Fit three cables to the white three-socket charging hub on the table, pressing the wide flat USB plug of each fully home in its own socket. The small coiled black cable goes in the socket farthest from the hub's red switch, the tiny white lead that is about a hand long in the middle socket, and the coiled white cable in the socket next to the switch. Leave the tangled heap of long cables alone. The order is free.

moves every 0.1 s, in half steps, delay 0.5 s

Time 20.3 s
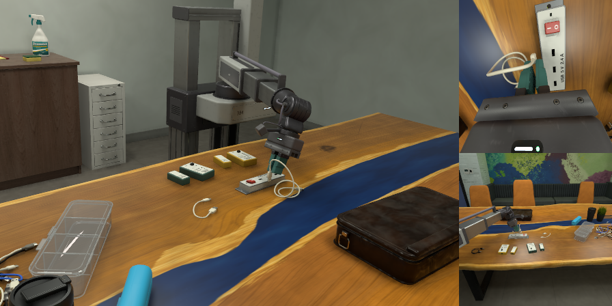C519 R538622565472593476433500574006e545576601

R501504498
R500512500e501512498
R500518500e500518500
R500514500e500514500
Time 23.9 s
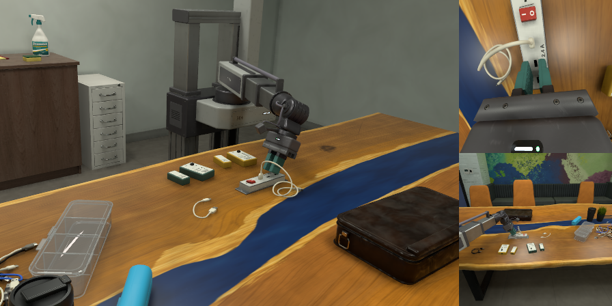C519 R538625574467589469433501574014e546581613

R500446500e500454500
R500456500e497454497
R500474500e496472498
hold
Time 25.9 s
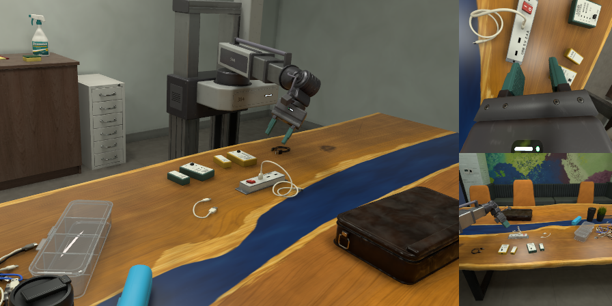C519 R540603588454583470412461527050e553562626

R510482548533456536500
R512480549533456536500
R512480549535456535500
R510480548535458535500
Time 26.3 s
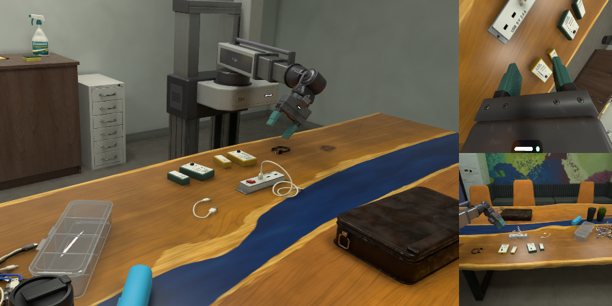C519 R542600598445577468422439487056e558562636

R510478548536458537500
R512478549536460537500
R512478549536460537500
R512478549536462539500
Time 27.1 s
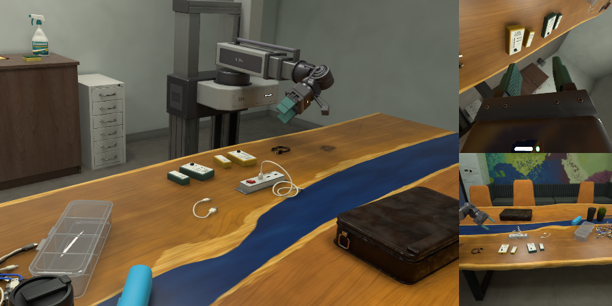C519 R547592618430562463485437424056e566562656

R512474549537468540500
R511478541531474535500
R507484529522482525500
R504492517512490514500
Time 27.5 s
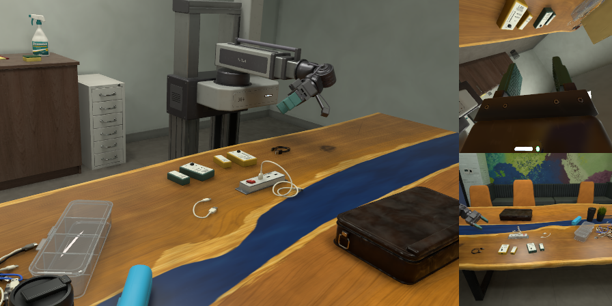C519 R550587628425551458523460411056e569562667

R500496504504498506500
hold
R501500498
R500500500500500500500
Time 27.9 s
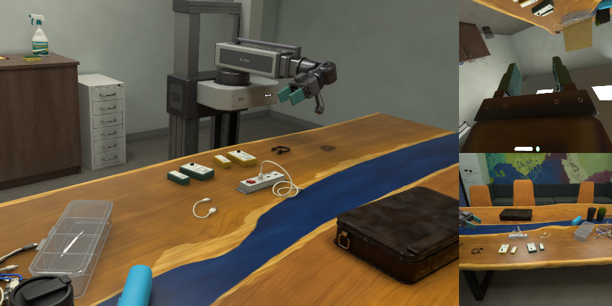C519 R552582638423542452549492413056e571562678

R500504500
R500512500e500512500
R500526500e500526500
R500538500e500538500
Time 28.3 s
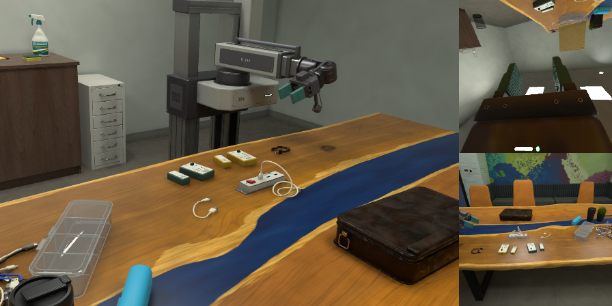C519 R552581640422539451553500415056e571562680

R500552500e498544499
R500560500e498548499
R500560500e498548499
R500556500e498546499
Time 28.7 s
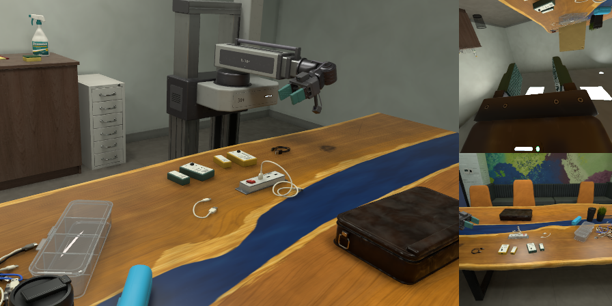C519 R552583640422539451553500415056e571563680

R500554500e500546500
R500554500e500546500
R500552500e500546500
R500554500e500546500
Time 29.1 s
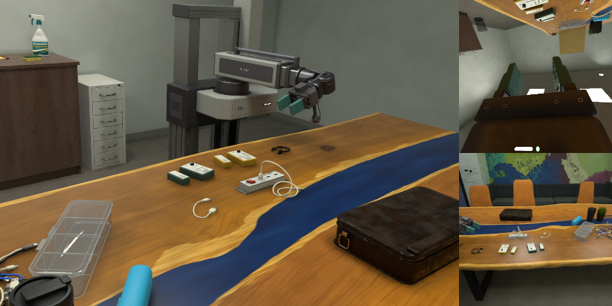C519 R552593640423541452553500415056e571572680

R500554500e500546500
R500554500e500546500
R500554500e500546500
R500552500e500548500
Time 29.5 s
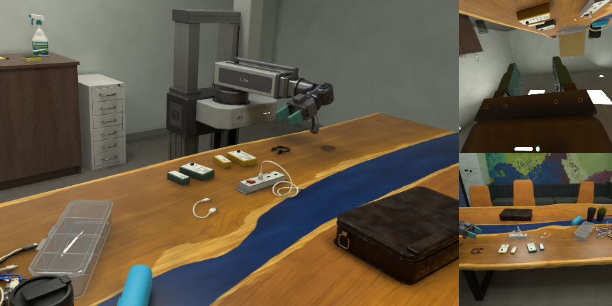C519 R552603640423541452553500415056e571582680

R500546500e502546501
R500534500e502540501
R500518500e502522501
hold
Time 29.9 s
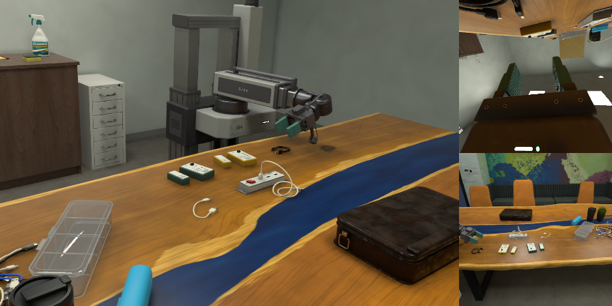C519 R552613640423541452553500415056e571592680

hold
hold
hold
R499500506500498500460
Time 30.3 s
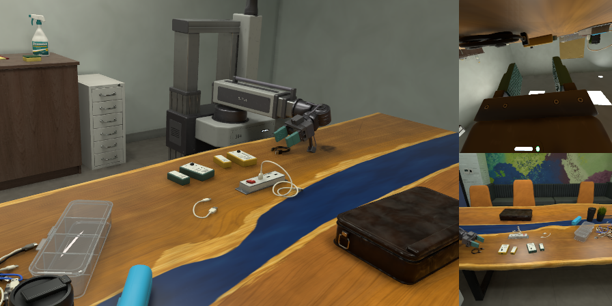C519 R552621640422539451553500415056e571601680

R499498513500496500460
R498498510500496500460
hold
R500500500500500500465
hold
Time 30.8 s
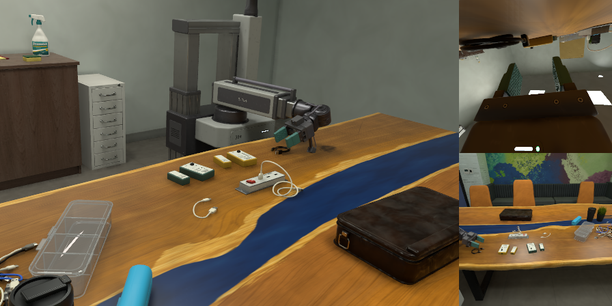C519 R552621640422539451553500415056e571602680

hold
hold
hold
hold
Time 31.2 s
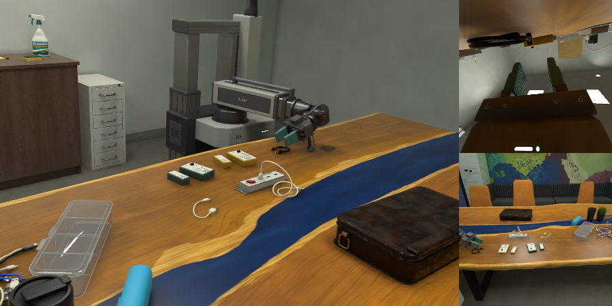C519 R552621641423539450555500416035e570602682

hold
R500504500
R500518500e500518500
R500532500e500532500
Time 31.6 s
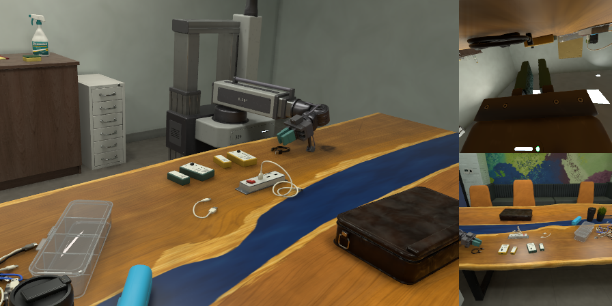C519 R552621642423539450555500416014e570602682

R500540500e500540500
R500532500e500532500
R500518500e500518500
hold
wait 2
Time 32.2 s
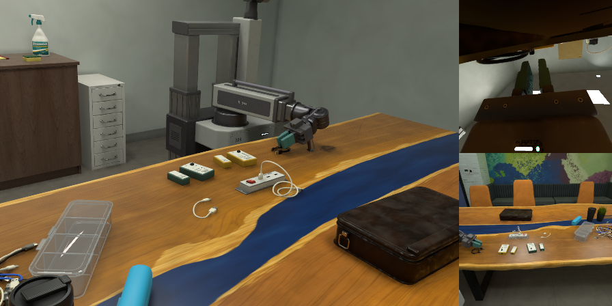C519 R552625642423539450555500416014e570605682

R500500500500500500486
hold
hold
hold
hold
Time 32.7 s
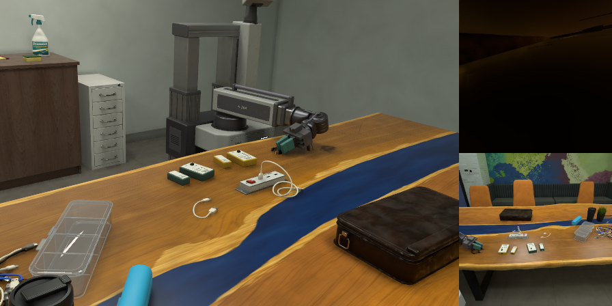C519 R552628642423539450555500416014e570609682

hold
hold
hold
R500498500
R500490500e500490500
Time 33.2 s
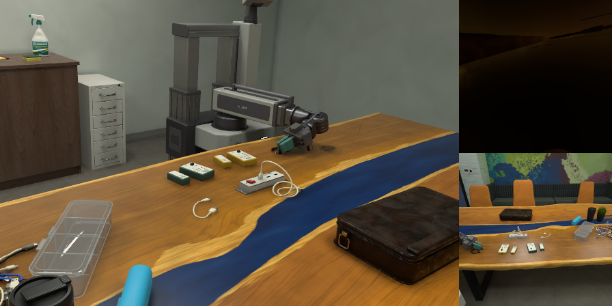C519 R552628642423539450555500416006e570609682

R500480500e500480500
R500468500e500468500
R500460500e500460500
R500450500e500454500
R500444500e501452503
R500442500e501452503
R500444500e502454501
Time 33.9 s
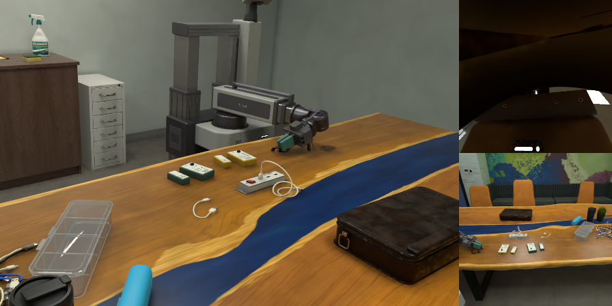C519 R552626642423539450555500416005e570607682

R500444500e502452501
R500446500e500454500
R500448500e500454500
R500448500e500454500
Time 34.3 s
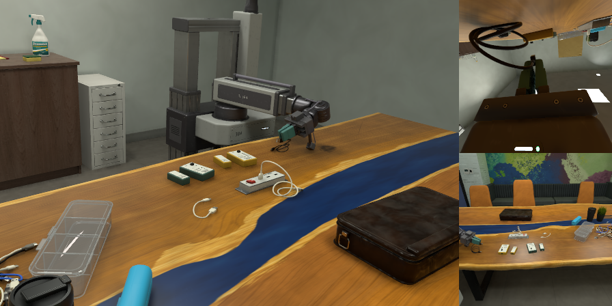C519 R552616642422538449555500416005e570599682

R500446500e500452500
R500444500e500454500
R500444500e500452500
R500446500e500454500
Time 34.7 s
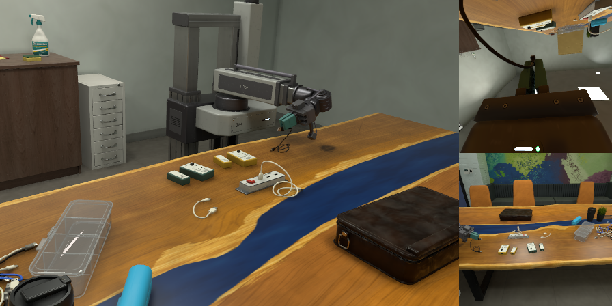C519 R552606642422537449555500416005e571589682

R500448500e500454500
R500448500e500454500
R500446500e500454500
R500448500e500452500
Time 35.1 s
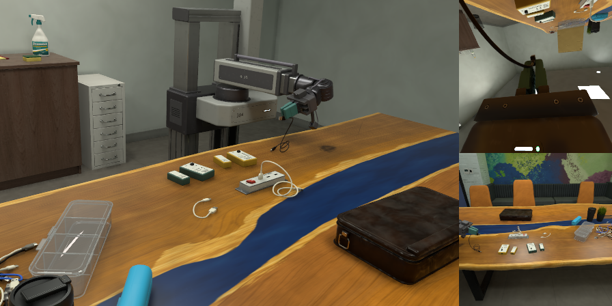C519 R552595642422537449555500416005e571579682

R500446500e500454500
R500446500e500452500
R500448500e500454500
R500454500e498454499
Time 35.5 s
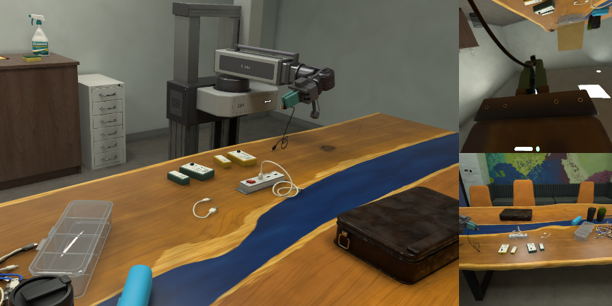C519 R552586642422537449555500416005e571569682

R500462500e498456499
R500474500e498470499
hold
R500498500
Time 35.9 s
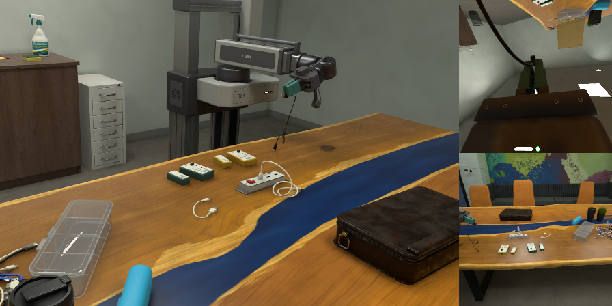C519 R552575642422537449555500416005e571559682

hold
hold
hold
hold
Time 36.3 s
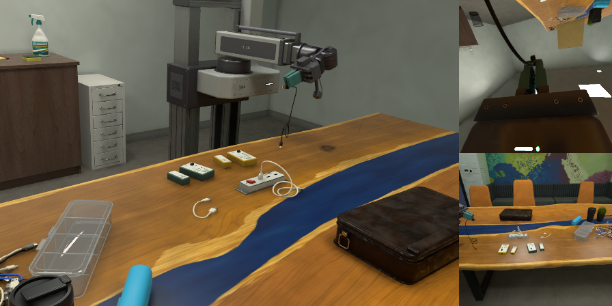C519 R552569642423539450555500416005e570550682

hold
hold
R499506487491506490500
R498514473483516478500
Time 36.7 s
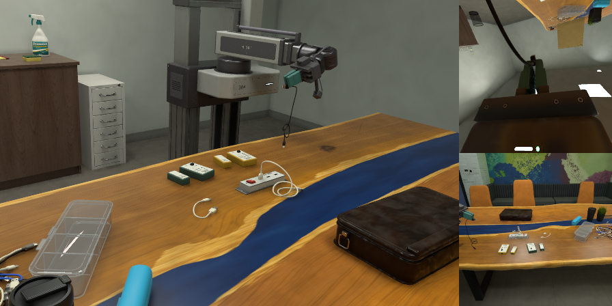C519 R552569642423539450555500416005e570550682

R499522461473524467500
R498526454467530460500
R498526449464534457500
R498526449464536457500
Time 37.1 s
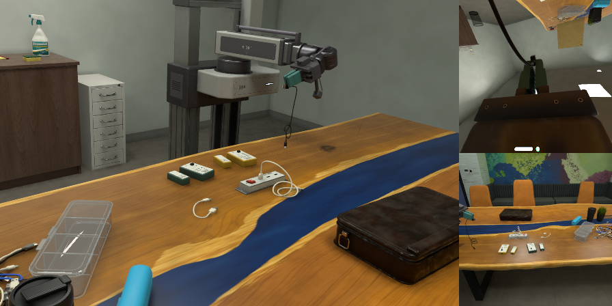C519 R552569641423539450554499416005e570550682

R500526450463536458500
R499526452464538461500
R500526450464538461500
R500524450464540461500
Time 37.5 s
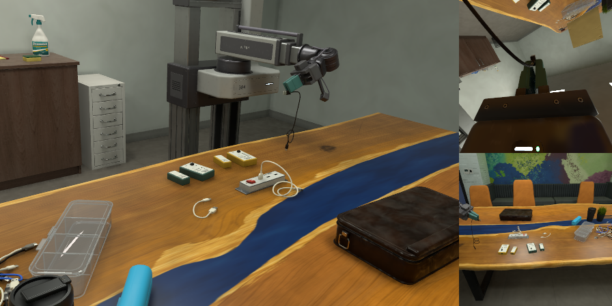C519 R552573633425548455535471411005e571550674

R500522450466540462500
R500522450466542462500
R500522450468542463500
R499522452468544463500
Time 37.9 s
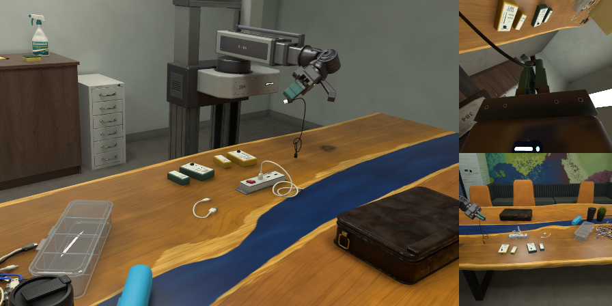C519 R551578623429559461499443418005e570550662

R499520452468546463500
R501518452469546465500
R500518450469548465500
R501518451471548466500
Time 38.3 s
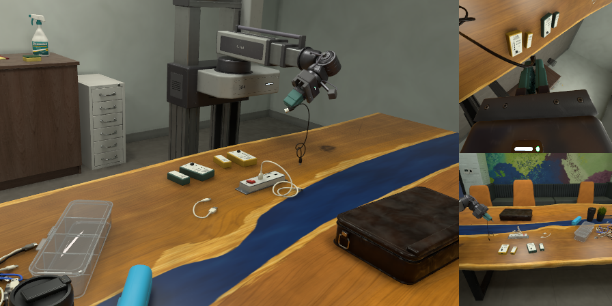C519 R551583612435568465460431439005e568550651

R501516452474548465500
R501516452474548465500
R499514452473550467500
R499514452475552468500
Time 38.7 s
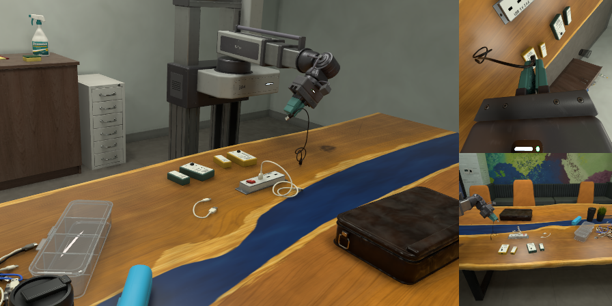C519 R551587602443576469428436473005e566550640

R501514452477552468500
R501514452477552468500
R501512451477552468500
R500510454478550469500
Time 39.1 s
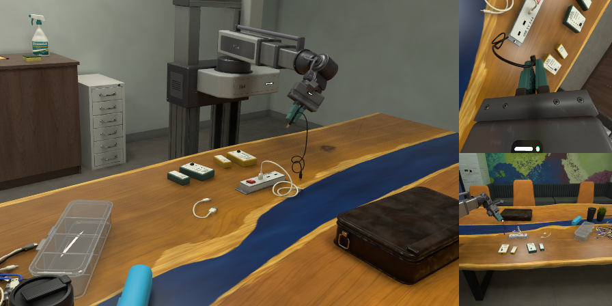C519 R551590592453584472412454512005e563549629

R499506461483544473500
R499504471489532480500
R500502485494516489500
R500502496497506497500
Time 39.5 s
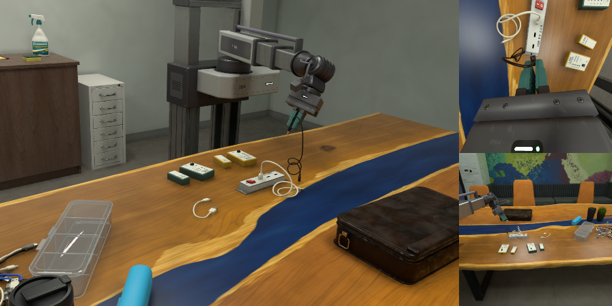C519 R551593583462589474416480551005e560550619

hold
hold
hold
hold
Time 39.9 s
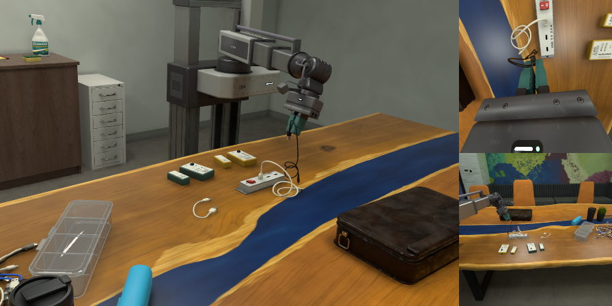C519 R551594575470592473432499573005e557550612

hold
hold
hold
hold
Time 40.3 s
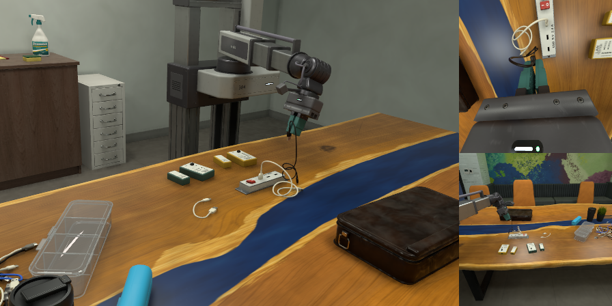C519 R551595575470592473433500574005e556550611

R500508500e501508498
R500522500e501522498
R500538500e501536498
R500552500e499544497
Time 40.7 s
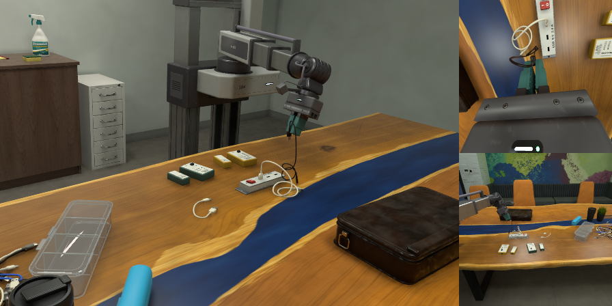C519 R551595575470592473433500574005e556550611

R500562500e496548494
R500562500e497548497
R500560500e499548497
R500556500e501546498
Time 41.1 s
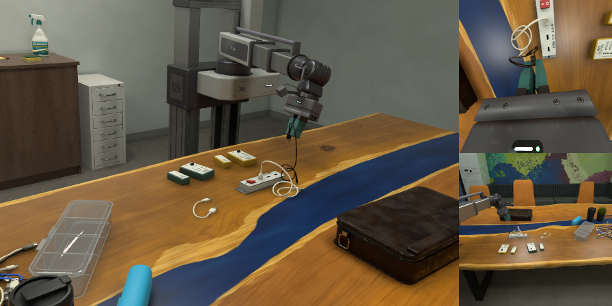C519 R551597575470592473433500574005e556552611

R500558500e501546498
R500558500e501546498
R500554500e500546500
R500544500e504546502
